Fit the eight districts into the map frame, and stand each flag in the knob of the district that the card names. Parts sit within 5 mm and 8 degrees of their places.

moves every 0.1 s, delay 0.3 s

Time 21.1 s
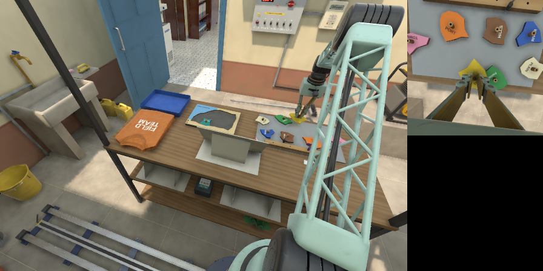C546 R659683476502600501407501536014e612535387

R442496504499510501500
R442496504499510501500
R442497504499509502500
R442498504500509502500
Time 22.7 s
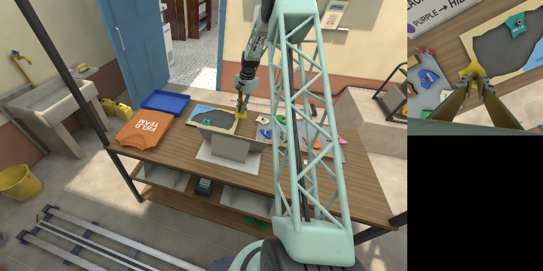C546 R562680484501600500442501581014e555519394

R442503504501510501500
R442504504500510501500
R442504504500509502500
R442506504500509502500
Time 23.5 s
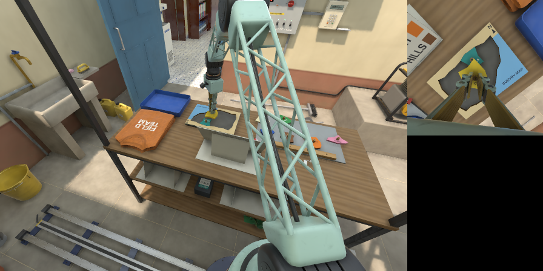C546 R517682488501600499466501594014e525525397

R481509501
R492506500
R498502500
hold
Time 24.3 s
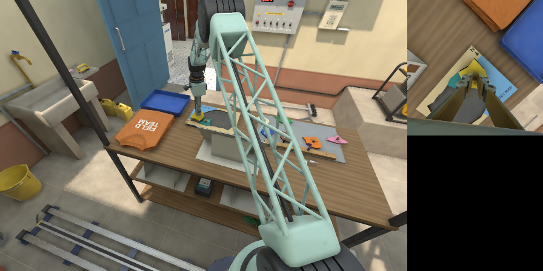C546 R492688490500600500475500597014e513532398

R500506500
R500512500
R500514500
R499510500
R500508500
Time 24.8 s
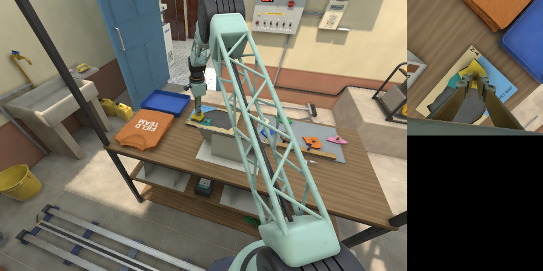C546 R492689490500600500475500597014e513533398

R500508500
R500506499
R500503500
R500502500
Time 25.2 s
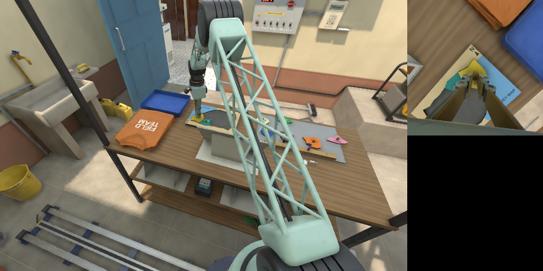C546 R492693490500600500475500597014e512536400

hold
hold
R500501500500500500518
hold
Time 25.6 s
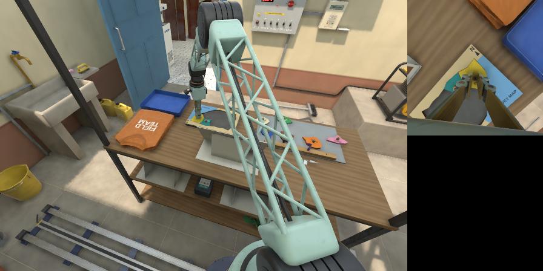C546 R492695490500600500475500597014e512537400

hold
hold
hold
hold
hold
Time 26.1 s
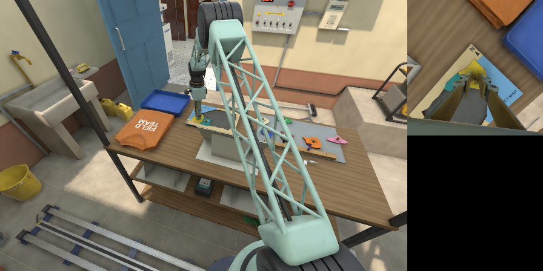C546 R492695490500600500475500597031e512537400

hold
R500489500
R504479499
R521474493
R539480487
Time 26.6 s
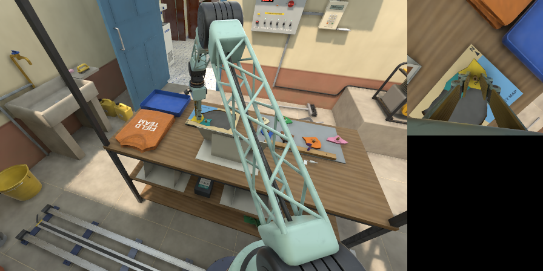C546 R492695490500600500475500597032e512537400

R551485484
R554488483
R555493483
R555494483
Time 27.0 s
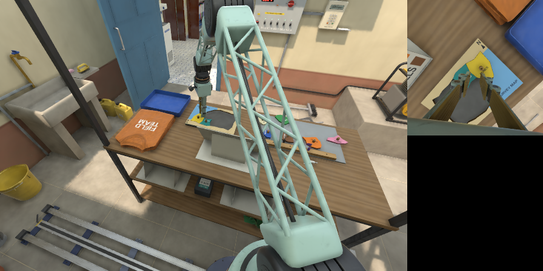C546 R503686487500600501475499597032e517528397

R555495483
R555496482
R555497483
R555497483
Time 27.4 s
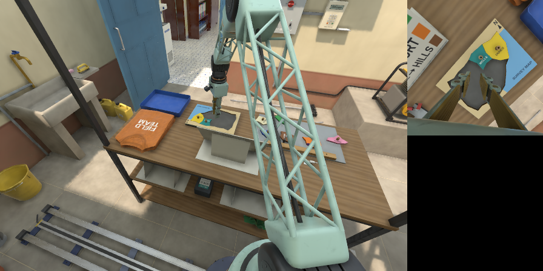C546 R526682479499600501475499597032e531518393

R555498483
R555499483
R555499483
R555499483
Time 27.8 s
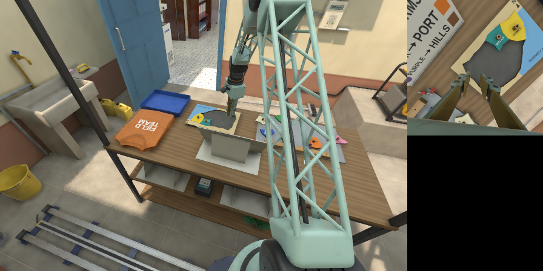C546 R546681473499600501475499597032e546511390

R555500482
R555500483
R554500483
R554500483
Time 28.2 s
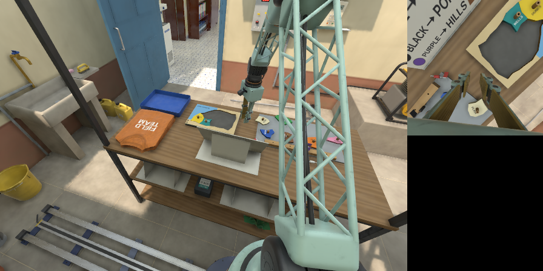C546 R571681464499600501475499597032e560508387

R555500483
R555501483
R555502483
R554502483
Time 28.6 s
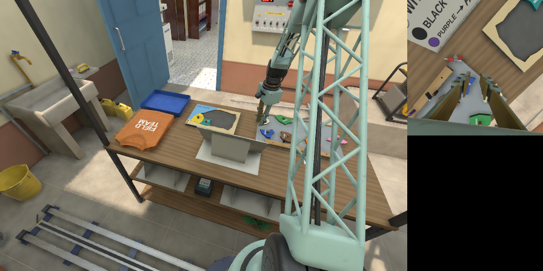C546 R594681457499600501475499597032e575506383

R554502483
R554502482
R555503482
R555504483
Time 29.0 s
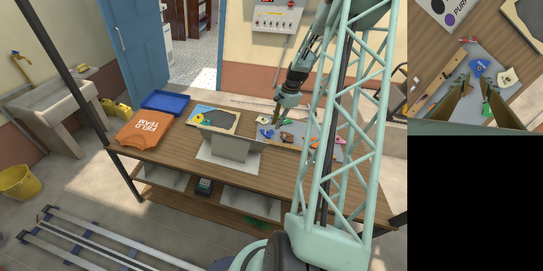C546 R617682449499600500475499597032e589506379

R555505484
R554505484
R554506483
R553507483
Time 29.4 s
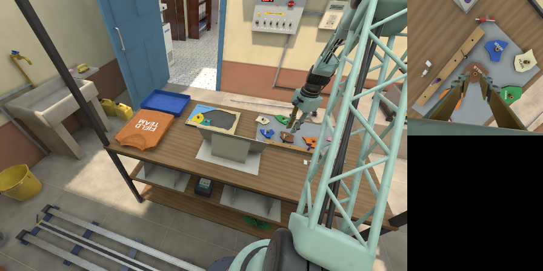C546 R639683442499600500475499597032e604508374

R550509484
R543511486
R530512491
R517510495
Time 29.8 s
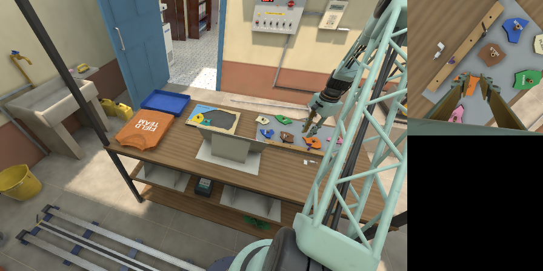C546 R662685434499600500475500597032e618512369

R507505498
hold
hold
hold
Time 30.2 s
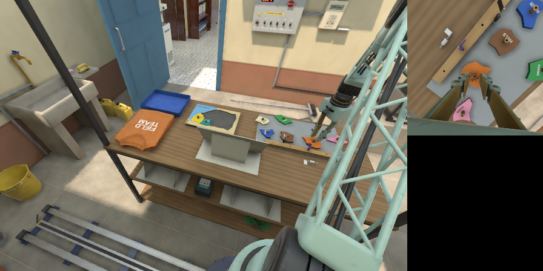C546 R673690430499600500475500597032e627517367

hold
hold
R499508500
R498515500
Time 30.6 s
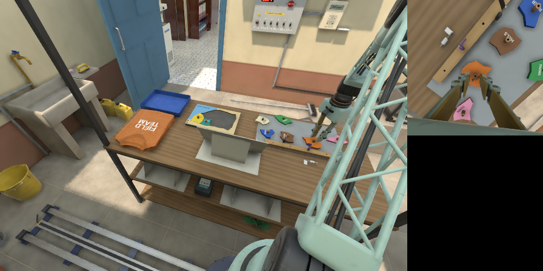C546 R673690430500600500475500597032e627517367

R498516500
R499510500
R500504500
hold
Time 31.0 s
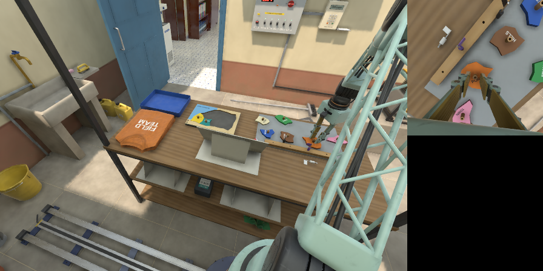C546 R673693430500600500475500597032e627519368

hold
hold
R500500500500500500468
R500500500
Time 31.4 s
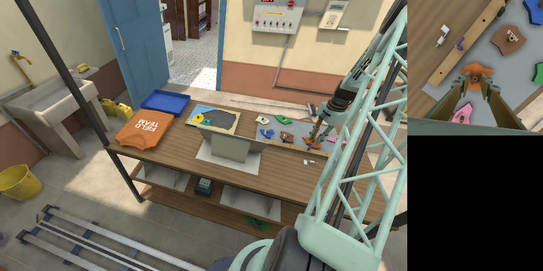C546 R673696430500600500475500597032e628521369

hold
hold
hold
hold
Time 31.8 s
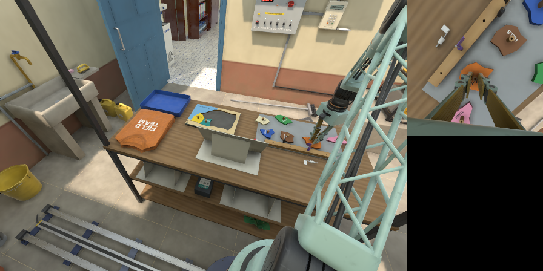C546 R673696430500600500475500597014e628521369

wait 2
R499491501
R494481503
R479474508
R464476515499498500500
R453483519499497500500
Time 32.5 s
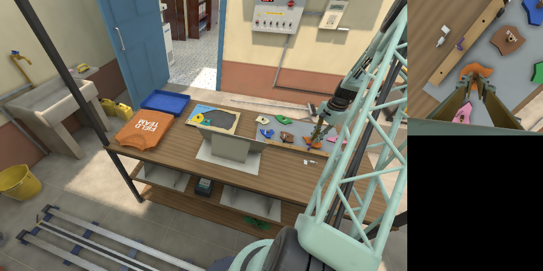C546 R672694430500600500475500597014e627520368

R449487521499496500500
R448491521500496501500
R448492521500496501500
R449493520500496502500
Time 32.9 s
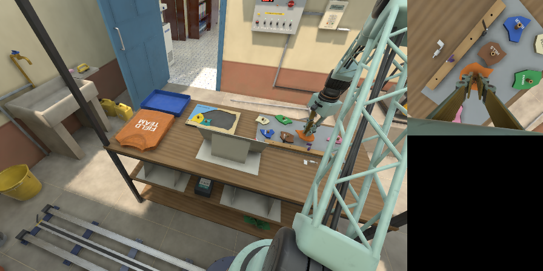C546 R657685437501600500472500596014e617512370

R449495521500496502500
R449496521500497502500
R448496521500496501500
R448497521500496501500
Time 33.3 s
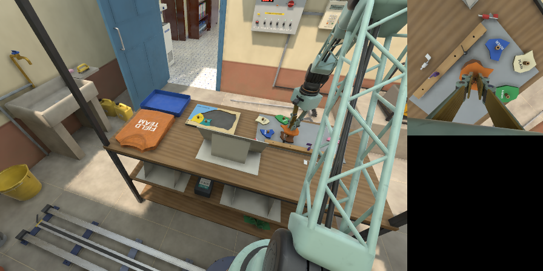C546 R636682446501600500466501594014e603509375

R448498522500496501500
R448499522501496501500
R448499521501496501500
R448498520501496501500
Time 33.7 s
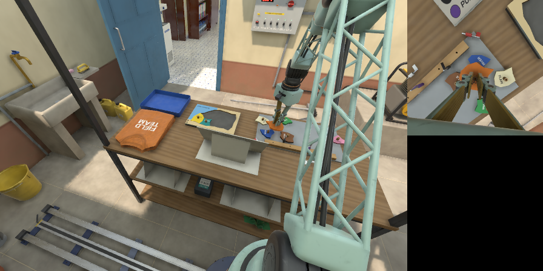C546 R614680455501600499461501592014e589508380

R448499521500496502500
R448500521500496502500
R448501522501496501500
R448500522501496501500
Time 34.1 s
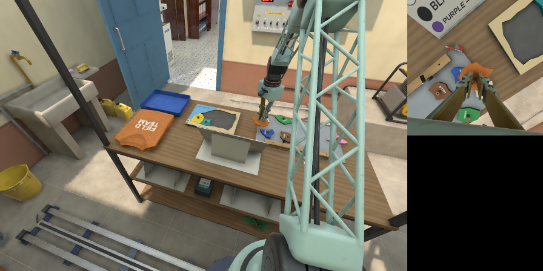C546 R592679464501600500456501590014e575509385

R448500521501496501500
R449502521501497501500
R449503521501497501500
R448502521501496501500
